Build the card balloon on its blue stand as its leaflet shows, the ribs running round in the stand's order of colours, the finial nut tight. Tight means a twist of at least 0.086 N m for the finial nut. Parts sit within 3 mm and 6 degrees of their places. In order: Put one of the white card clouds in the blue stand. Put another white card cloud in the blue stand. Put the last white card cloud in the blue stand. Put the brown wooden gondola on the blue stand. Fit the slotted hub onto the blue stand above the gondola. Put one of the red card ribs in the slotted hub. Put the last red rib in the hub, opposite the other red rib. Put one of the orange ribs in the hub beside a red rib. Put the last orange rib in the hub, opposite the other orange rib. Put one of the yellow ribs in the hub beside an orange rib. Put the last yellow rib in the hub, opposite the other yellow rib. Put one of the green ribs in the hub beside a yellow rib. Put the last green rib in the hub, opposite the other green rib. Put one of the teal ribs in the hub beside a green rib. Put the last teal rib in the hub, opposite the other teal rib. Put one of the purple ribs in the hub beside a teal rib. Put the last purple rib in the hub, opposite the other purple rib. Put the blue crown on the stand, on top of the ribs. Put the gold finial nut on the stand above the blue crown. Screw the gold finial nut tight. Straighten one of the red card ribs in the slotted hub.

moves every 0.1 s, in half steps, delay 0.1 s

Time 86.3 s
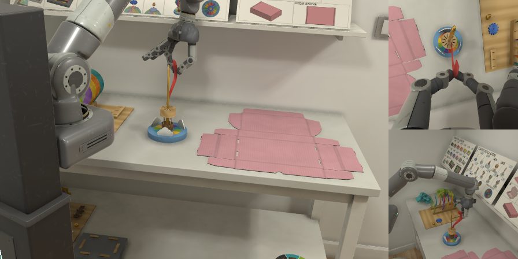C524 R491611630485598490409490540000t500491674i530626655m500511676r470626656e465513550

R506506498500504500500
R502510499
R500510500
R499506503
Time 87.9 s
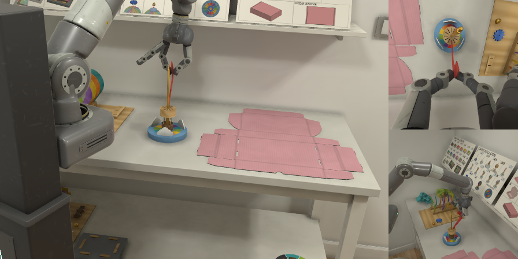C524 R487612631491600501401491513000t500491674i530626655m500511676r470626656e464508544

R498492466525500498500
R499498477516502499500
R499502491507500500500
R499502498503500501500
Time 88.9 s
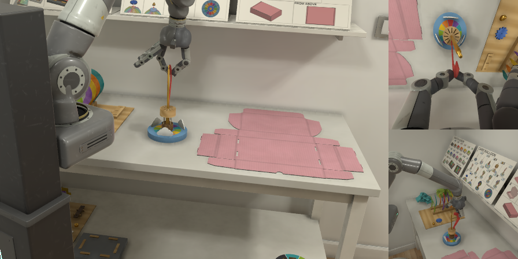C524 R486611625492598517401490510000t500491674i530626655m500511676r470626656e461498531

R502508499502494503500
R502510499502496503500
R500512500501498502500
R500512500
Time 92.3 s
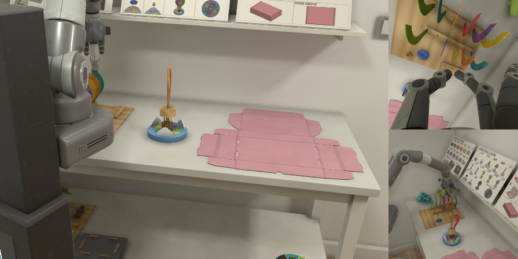C524 R407616645499600508482492598005t500484676i530622659m500513678r470625657e423502551

R425532512500540504500
R450540510500532504500i500504496
R469540508502522503500
R481534503502512503500
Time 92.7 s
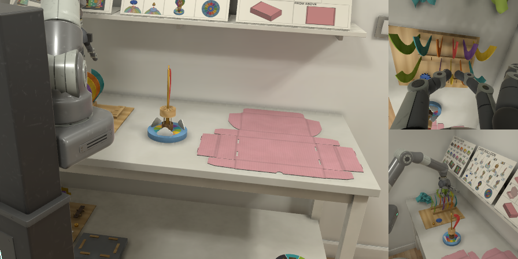C524 R392623648499600508511492599006t500484676i530622659m500513678r470625657e413508557

R486526500502506503500
R492518503
R497508502
R500502500500500500500
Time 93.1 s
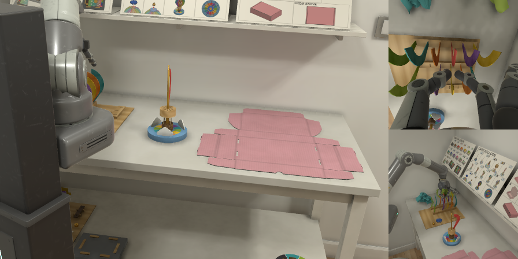C524 R389628649498600509515492598006t500484676i530622659m500513678r470625657e411510559

hold
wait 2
R493512500t500498500m500503500
R487526501500502500500
R485528502t500498500
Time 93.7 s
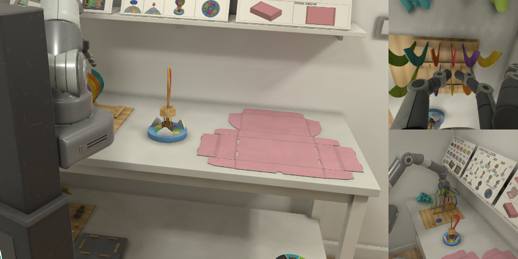C524 R388629649498600509515492598007t500484676i530622659m500514678r470625657e411511560

R487520501
R493512500
R494510499
hold
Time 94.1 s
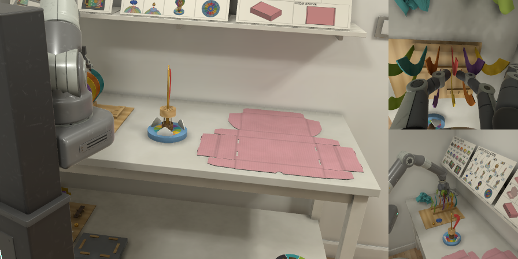C524 R386634649498600509516492598011t500482676i530622659m500516678r470625657e409513562

hold
hold
Rt500507500i500505495m500487495r500502498
R500500500502500499500t500518494
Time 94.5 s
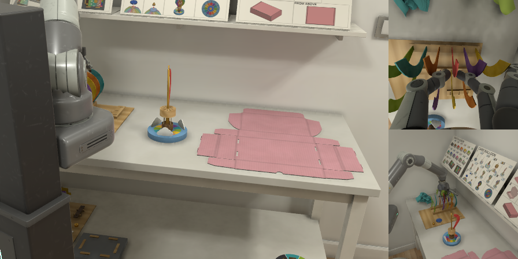C524 R385635649498600509516492598010t500482676i530622659m500516678r470625657e409514562

Rm500488495
Rm500490496
Rt500511495i500505495m500487494
hold
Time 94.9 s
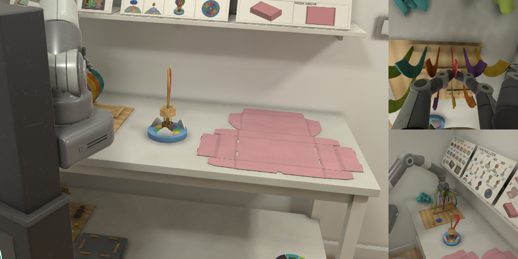C524 R385635649499600509516491598000t500490674i530623659m500510675r470627655e409514562

hold
Ri500505495
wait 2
R502484499
R502466499
R503454498501502502500
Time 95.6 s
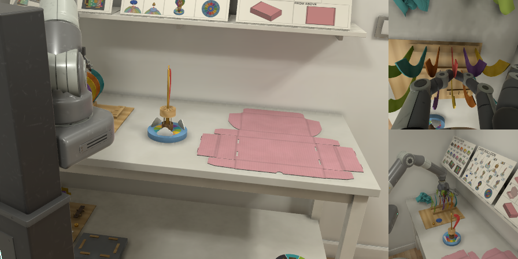C524 R385634649499600509516491598000t500490674i530625656m500510675r470627655e409513561

R507450496499504503500
R516444488500512507500
R527436476500522512500
R545424462503534517500
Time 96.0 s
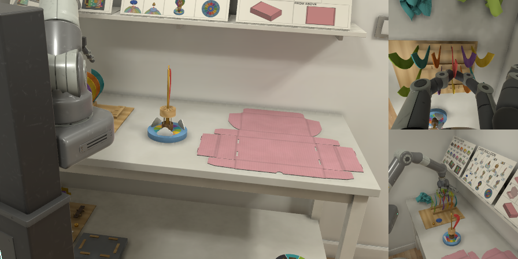C524 R387623648496599510521491597000t500490674i530625656m500510675r470627655e411507556

R558416454505542523500
R568412443508548524500
R575416439509552522500
R578432437509552518500
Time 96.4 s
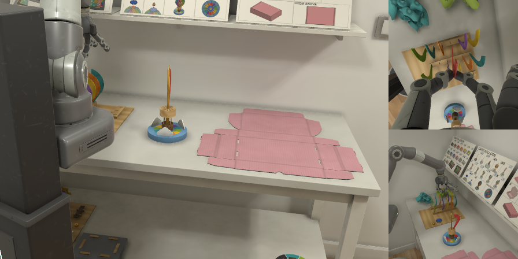C524 R399605638485597518551492586000t500490674i530625656m500510675r470627655e420493538

R584454435507552512500
R592480432503552505500
R599500428500554500500
R603514428499556498500
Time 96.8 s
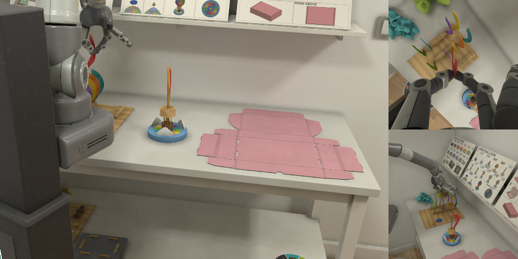C524 R417594624486594530581494558000t500490674i530625656m500510675r470627655e425484515

R603520428498556497500
R603524428497556495500
R604526429494556494500
R604528432494554494500
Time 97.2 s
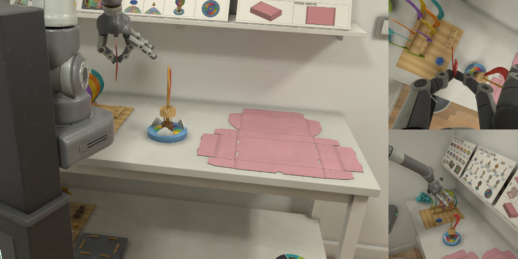C524 R441598608500594533598493519000t500490674i530625656m500510675r470627655e426481501

R600530437495552496500
R591528445493546497500
R580526454496540498500
R564524467496530498500
